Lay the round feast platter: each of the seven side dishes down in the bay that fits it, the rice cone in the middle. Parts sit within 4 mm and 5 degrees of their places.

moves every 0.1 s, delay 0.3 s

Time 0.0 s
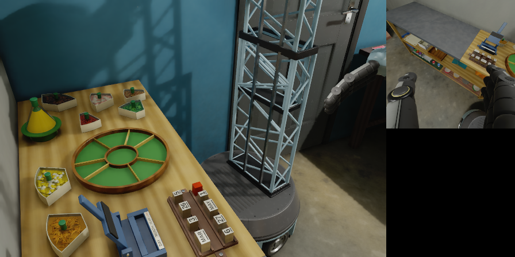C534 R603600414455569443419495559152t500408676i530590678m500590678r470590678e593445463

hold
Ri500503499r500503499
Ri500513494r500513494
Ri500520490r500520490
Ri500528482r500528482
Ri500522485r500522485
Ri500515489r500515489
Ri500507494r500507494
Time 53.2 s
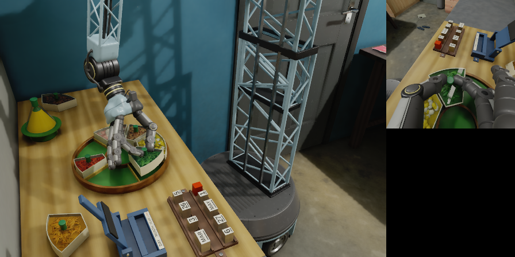C534 R464653449546569444424499435011t500481675i530599675m500515677r470600675e463494489

R500504500
hold
hold
hold
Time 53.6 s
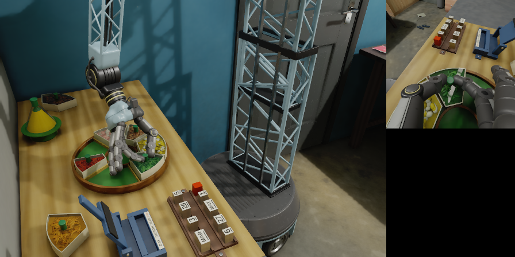C534 R464657449546569444424498435010t500481675i530599675m500515677r470600675e463498489

R500501501t500515494m500476489
Rt500505498m500491497
Rt500499500m500500501
R500500500m500501500
R500494500t500499500
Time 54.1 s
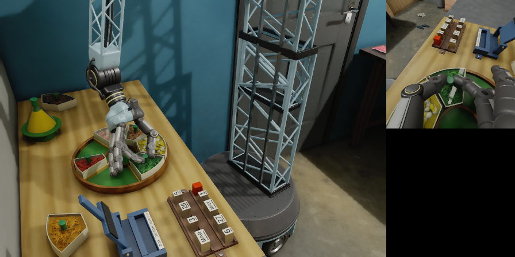C534 R464658449546569444424498436013t500480675i530599675m500516678r470600675e463498489

R499486500m500500499
R497478496500501500500t500497500m500502499
R494475491500504500500t500493500i500508495m500508500r500508495
R488477481500509499500t500489500i500515491m500511500r500514491
R482481472499515499500i500515490m500511500r500515490
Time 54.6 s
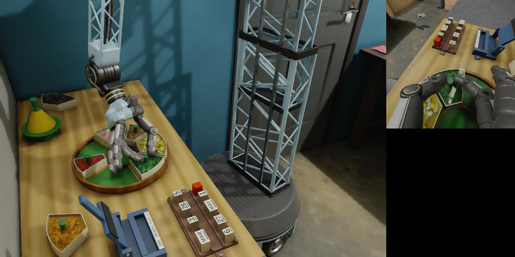C534 R463653448545569444423498436015t500479675i530599675m500517677r470600675e463493489

R477489465499520499500i500514490m500507500r500515489
R475497462499524499500i500506495r500512490
R473505460498526499500i500507494r500509493
R472509459498527500500i500506495
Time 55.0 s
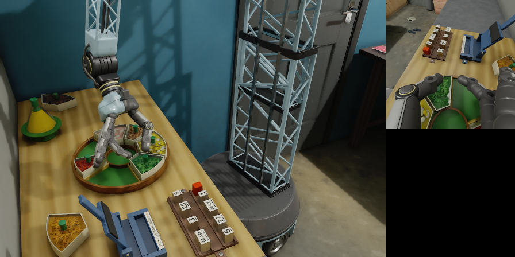C534 R456645438535568436413499451036t500469675i530613667m500529678r470615665e463486489

R472512460498527500500i500505496r500503498
R473512460498527500500i500506495
R472511460498527501500e510518487
R472510460498527501500i500505496e517518480
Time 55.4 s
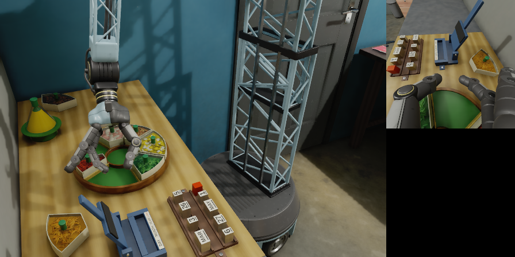C534 R445648422511567426401500485038t500468675i530616664m500530678r470625657e463490489

R473507460498526501500i500505496e521516477
R474505461498525501500i500505496e523516475
R475504465499522501500i500504496e524515477
R477503468499518501500i500503497e522515480
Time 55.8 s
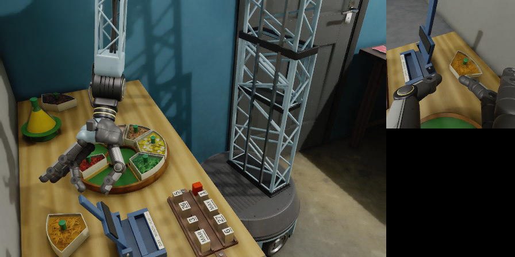C534 R433652406485565425402500520039t500468675i530620661m500530678r470624658e467496484

R481503474500512501500i500503497e516516485
R485503480500506501500i500505496e511513491
R490502489500503501500
R495503495i500503497
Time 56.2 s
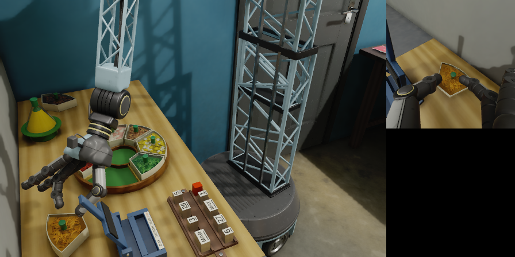C534 R424653393467564430410501543039t500468675i530621660m500530678r470624658e475502477

hold
hold
hold
hold
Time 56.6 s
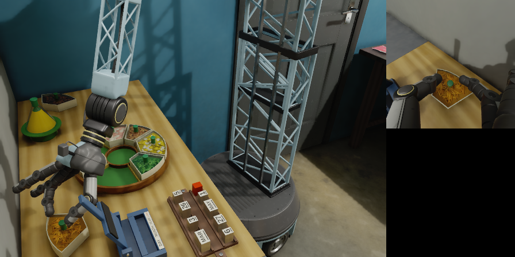C534 R421654390465564431411500546039t500468675i530625657m500530678r470624658e476505476

R501503501t500502501m500498501
R501507501t500504501m500496501
R501511502m500496500
R500512501t500505500m500494500
R500512501t500506500m500494500
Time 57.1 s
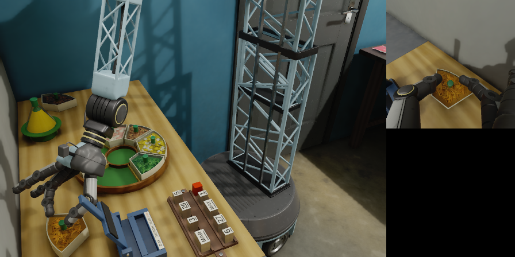C534 R421655390465564431411500546036t500469676i530625657m500528678r470624658e476506476

R500511500t500506500
R500507500t500506500m500494500
R501505501t500506500m500494500
R500502501t500506500m500494500
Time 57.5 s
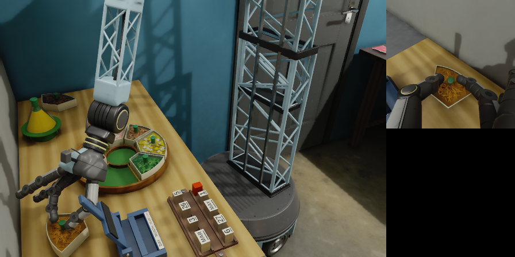C534 R421660390465563431411500546024t500475676i530625657m500522678r470624658e476511476

Rt500506500m500498500
R500500500t500504499i500499501m500494498
Rt500511495i500494505m500481492r500497502
Rt500518491i500493506m500470485r500494505
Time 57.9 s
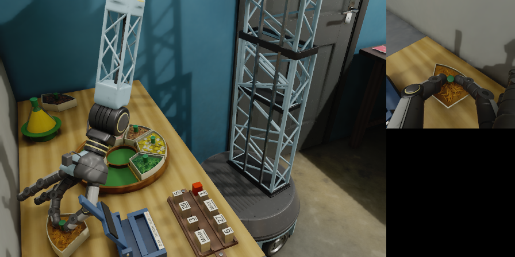C534 R421661390465563431411500546015t500480676i530625657m500518679r470624658e476512476

Rt500519491i500493506m500469484r500491508
Rt500519491i500492506m500469484r500493506
Rt500520491i500492506m500467483r500494504
Ri500492506r500495504
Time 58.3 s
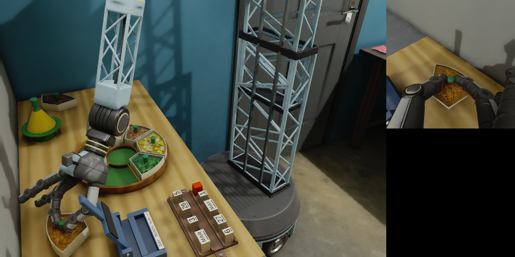C534 R421662390465563431411500546011t500482675i530619662m500516678r470616665e476513476

R500496500i500492505r500497502
R500490501i500492505
R499485505i500492505
R497483512i500492505r500498501
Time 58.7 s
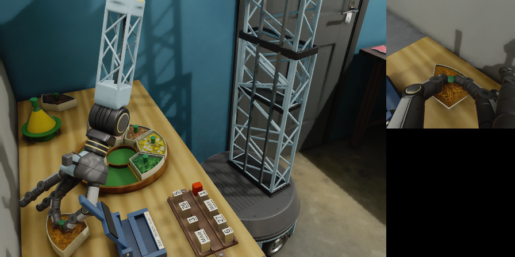C534 R421661390465564431411500546011t500482675i530610669m500516678r470608670e476512476

R495481523e493475504
R493479533500501500500i500497502r500497502e490471507
R493477543500505500500i500499500r500496502
R493477551500511500500
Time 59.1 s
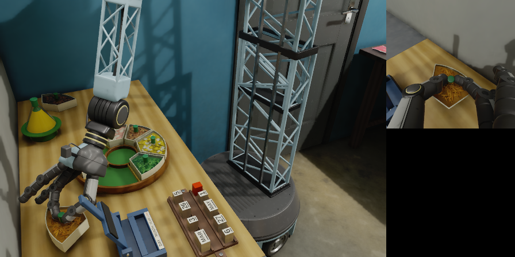C534 R420655395465563431411500546011t500482675i530600674m500516678r470607671e474504477

R494475555500516500500e501463501
R496474557500519500500i500498501r500497501e507463497
R498475557500520500500i500497501r500496502e509466496
R499477559500520500500e508469498
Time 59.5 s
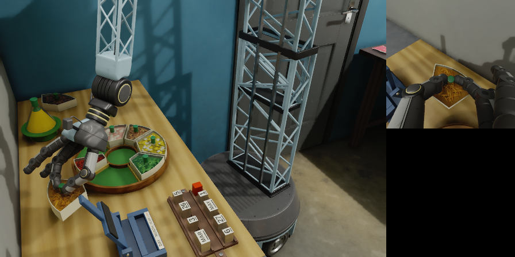C534 R417646414456563436418500557011t500483675i530599675m500516678r470603673e472490479

R500480560500521500500i500497501r500496502e507474499
R502484561500521500500e505480500
R503493560500520500500e503489500
R503503557501519500500
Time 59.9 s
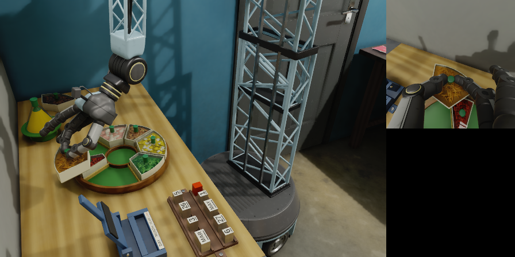C534 R417636438441563450436501577011t500483675i530596676m500516678r470599675e475478479

R503514549501517500500r500498501
R503522539500514500500
R502527528500510500500
R501524518500506501500
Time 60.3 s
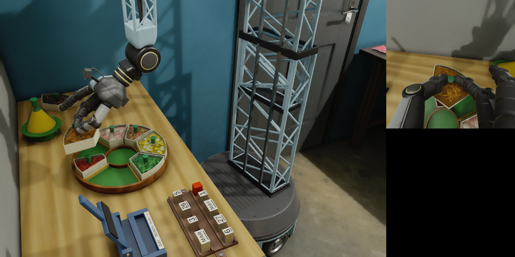C534 R418636461430564467458501591011t500483675i530595676m500516678r470597676e474476480

R501517510
R501510505
hold
R500501501
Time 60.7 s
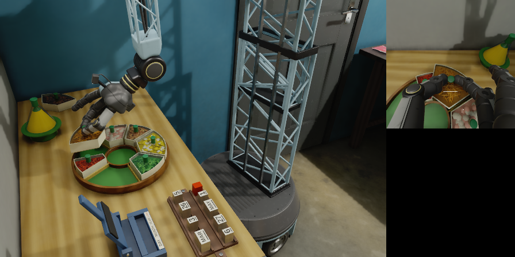C534 R419646469427563474466501594011t500483675i530595676m500516678r470596676e472486480

hold
hold
hold
R500504500501501499500
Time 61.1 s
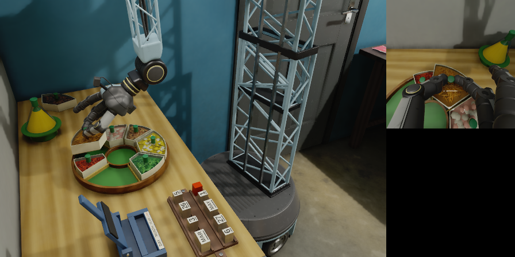C534 R419647470427563474467500594011t500483675i530595676m500516678r470596676e472487480

R500510499e504508495
R500515499501501500500
R501517500
R500516500501500500500
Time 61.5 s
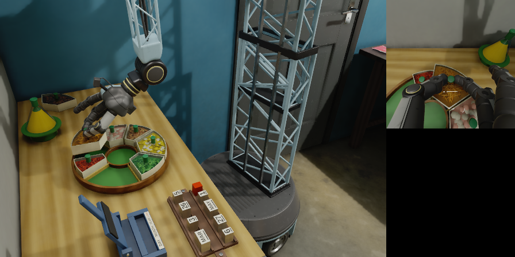C534 R418649470427564475467500595011t500483675i530595676m500516678r470596676e472489479

R500514501
R500511500
R501509501
hold
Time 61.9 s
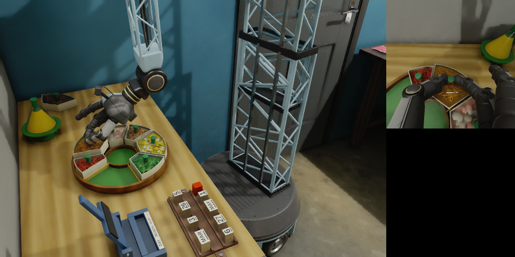C534 R418655469427564476468499595011t500482675i530595676m500516678r470596676e473495478

R500501500
hold
hold
hold
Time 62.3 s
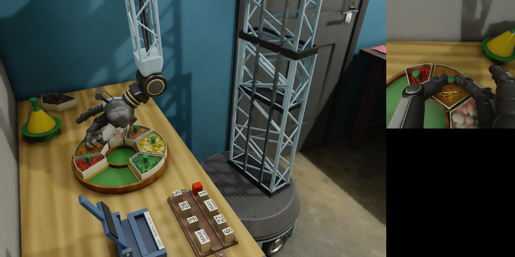C534 R419658470427564476468499595011t500483675i530595676m500516678r470596676e473497479

Rt500510496m500482493
R500501500t500501500m500499500
Rt500499500m500501500
R500500500
R500494501t500499499m500500499
R499488501t500499500
R497485505t500495500i500502499m500504500r500502499
R495488511500501500500t500491500i500515492m500508500r500515491
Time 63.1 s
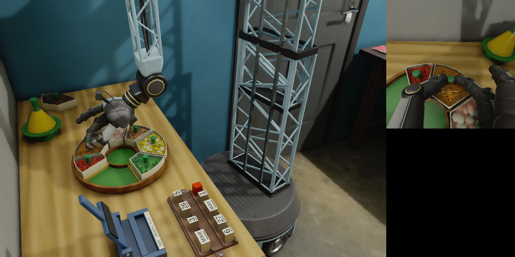C534 R419658469427564476467499595015t500481676i530595676m500519678r470596676e473497479

R490494522500504500500t500488500i500517491m500511500r500521488e493495507
R485499530500507500500i500516490r500522486e490501510
R481503538500513500500i500516489r500515489e488504512
R478504542499519500500i500513490r500507494e487504513
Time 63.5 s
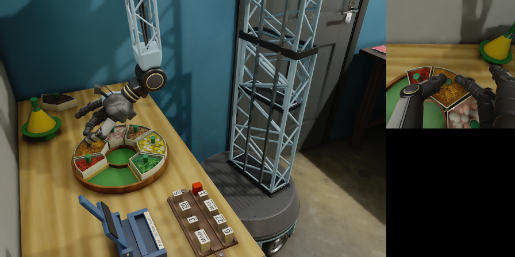C534 R417653472427564477468499595025t500475676i530603673m500523678r470603672e471492481

R475505545499523500500i500510492r500505496e488505512
R473506547500525500500r500505496
R471506547501526500500i500504497
R470505547501527500500
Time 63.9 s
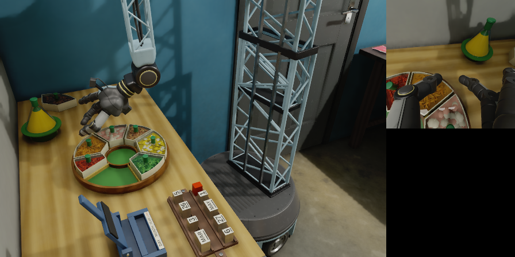C534 R409654488424564491488500599038t500468676i530622660m500530678r470620662e466494486

R469503546500527500500i500502498r500502498
R467502546500527500500e487505516
R465501545500527499500
R465499544500526499500
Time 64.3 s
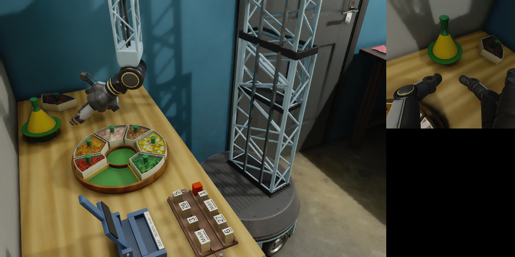C534 R398656508425564518524500597039t500468675i530624657m500530678r470623659e460496492

R464497544500526500500r500503497
R463497544500526500500
R463496543500526500500
R464496541500524500500
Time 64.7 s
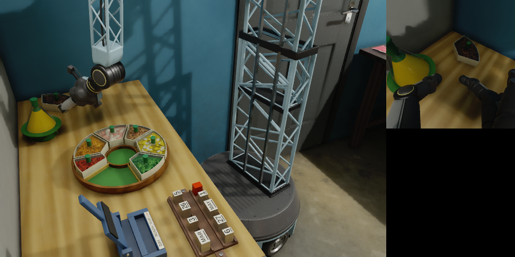C534 R384656526437565543557500582039t500468675i530625657m500530678r470623659e453499502

R467496538500520500500
R472497534500514500500
R478498527500508500500
R483499520500504500500
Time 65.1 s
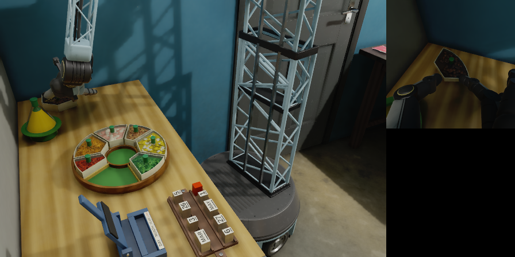C534 R370654544456564562581500558039t500468675i530625657m500530678r470622659e444504519

R490501512
R495501506
hold
hold
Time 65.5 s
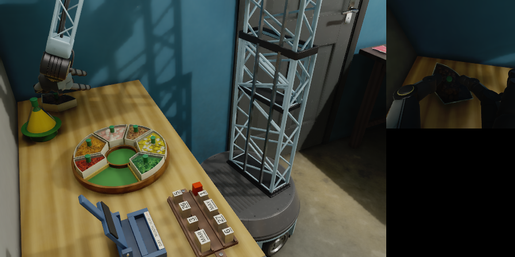C534 R362654554463565567588500548039t500468675i530625657m500530678r470622659e440508528

hold
R500503499t500503500m500497500r500502498
R500507499t500504500m500495500
R500511499
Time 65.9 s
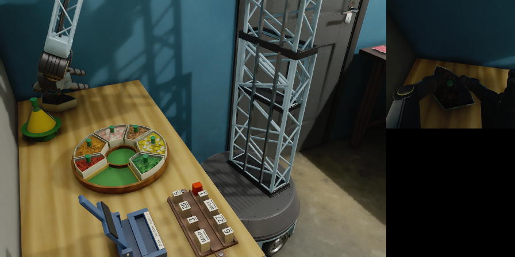C534 R361654555463565567587500549039t500468675i530625657m500530678r470622659e440508528

R500512499t500504500m500495500
R500512499t500504500m500495500
R500510499t500504500
R500508500t500504500m500495500
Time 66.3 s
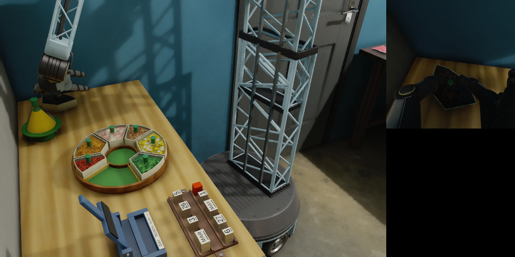C534 R361657555463565567587500549031t500471675i530625657m500526678r470621660e441513528

R500505500t500504500m500495500
R500502500t500504500
Rt500504500m500495500
Rt500504500m500501500
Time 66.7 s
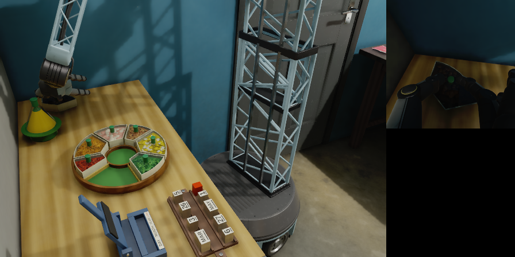C534 R361661554463565567587500549022t500475675i530625657m500520678r470621660e441516529

Rt500504501
Rt500502499m500494498
Rt500510496i500494505m500480493r500500499
Rt500517492i500493506m500469486r500496503
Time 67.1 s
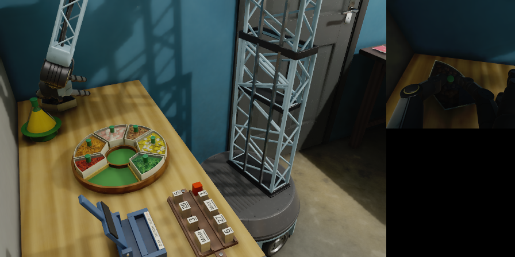C534 R361661554463565567587500549016t500480676i530625657m500519678r470621660e441516528

Rt500520491i500493506m500469484r500493505
Rt500520491i500492506m500469485r500494505
R500496500t500520491i500492506r500496503
R500488500i500492506r500498501
R503477498500499500500i500492505m500469484
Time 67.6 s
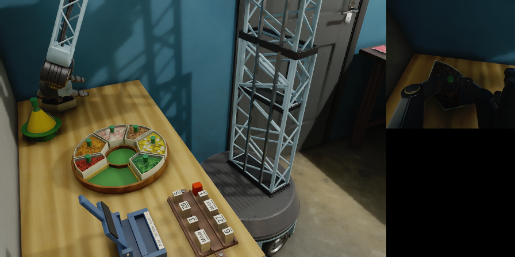C534 R361662554463565567587500549011t500481675i530618663m500515677r470612667e441516528

R507468494500496500500i500492505r500498501
R514463487500491500500i500492505r500496503
R521461480500484500500i500492504r500494503
R526464477500479500500r500496502
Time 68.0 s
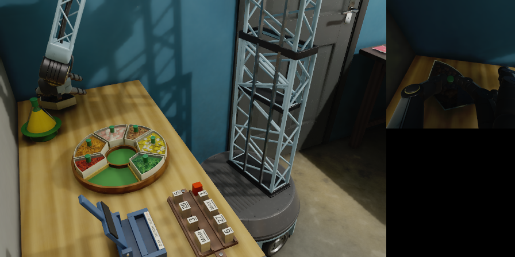C534 R362656554462565566587500550011t500481675i530608670m500515678r470608670e441507527

R526470476501476500500r500499500
R524476477501475500500i500496502r500497501e525466460
R522481478500475500500e522472468
R521483478500476500500i500496502r500495503
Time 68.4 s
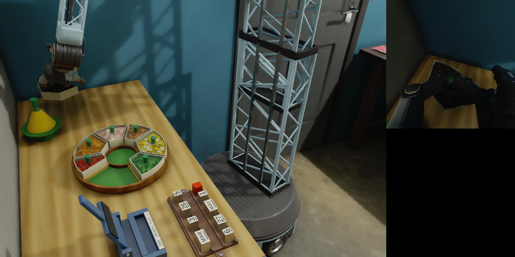C534 R370641546447565555572501569011t500481675i530599674m500515678r470603673e447486514

R521485478500476500500r500495502
R521487476500475499500
R521487472500474500500
R521487470500472500500r500498501
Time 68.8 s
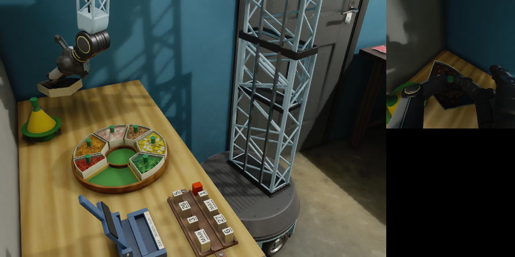C534 R378634536431564534545500589011t500481675i530596676m500515678r470600674e453475506

R522489469500471500500
R521490468500471500500
R520491467499471500500e496492512
R520492467499470500500e496494511
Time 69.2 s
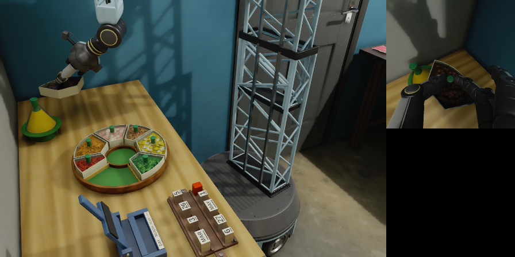C534 R387629525424565508509499600011t500481675i530595676m500515678r470595676e452468510

R520494468499470500500
R519495467499471500500
R519496466499471500500
R519497465499470501500e496500507
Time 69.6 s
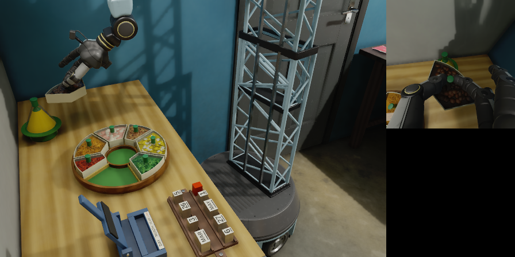C534 R395625511428565477470499595011t500481675i530595676m500515678r470595677e452465513

R518498466499470501500e497501505
R518499466500470500500e498501504
R517500467500470500500e497502505
R518501467499470500500e498504501
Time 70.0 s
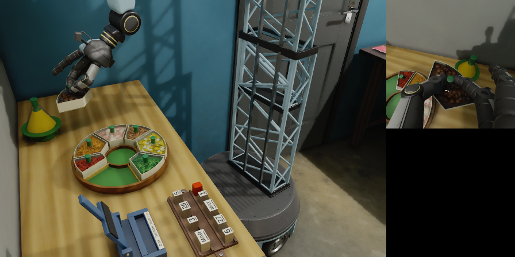C534 R404624497442565450435500576011t500481675i530595676m500515678r470594677e451465515

R518503466499470500500
R518503465499471500500
R517504465500471501500
R518505465500471501500
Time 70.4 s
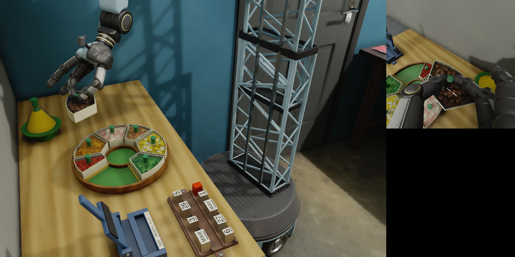C534 R413625483467565432410500544011t500481675i530595676m500515678r470594677e450466515

R518507465499470500500e505517483
R518508465499470500500
R518509465500471500500
R519510465500471500500
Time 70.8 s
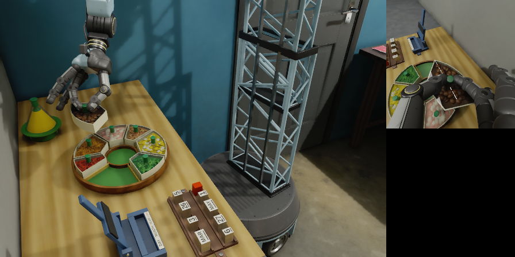C534 R421627469496565424400500505011t500481675i530595677m500515678r470594677e451470510

R520513465500471500500
R521517465500472500500
R521522465500477500500
R520526468499483500500
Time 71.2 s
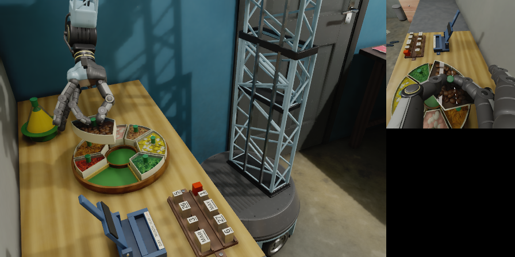C534 R429631455527565429406500465011t500481675i530595677m500515678r470594677e455480501

R516526477499489501500
R509523486
R504516493500498500500
R502509498
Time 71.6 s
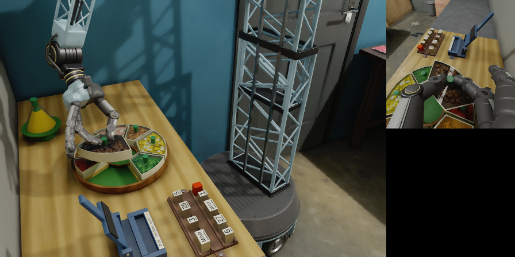C534 R438640441547564440421501439011t500481675i530595677m500515678r470594677e460495492

R500504500
R499500500500501501500
R500499500
hold
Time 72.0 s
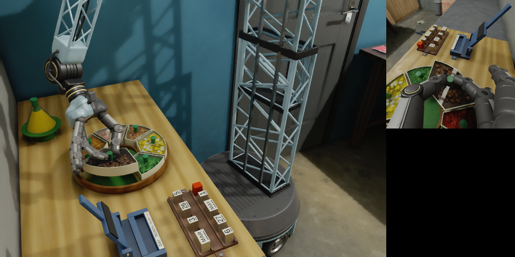C534 R440647439549564442423501436011t500481675i530595676m500515678r470594677e461500491

hold
R499504500499501500500
R499509499499501501500
R500515499
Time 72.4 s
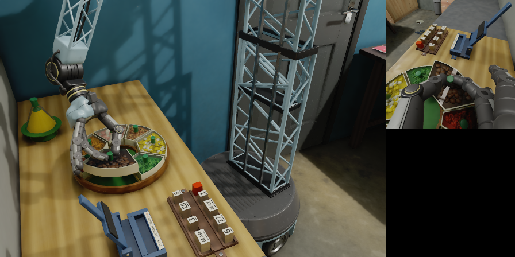C534 R440647439548565441423500436011t500481675i530595676m500515678r470594677e461500491

R500516498
R500516500500501500500
R500513500
R500511501
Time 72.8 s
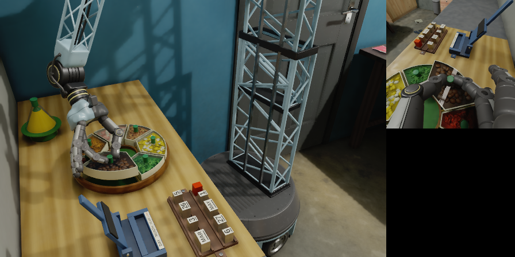C534 R440651438548565440423499437011t500481675i530595676m500515678r470594677e461505492

R501509501
hold
R500501500
hold
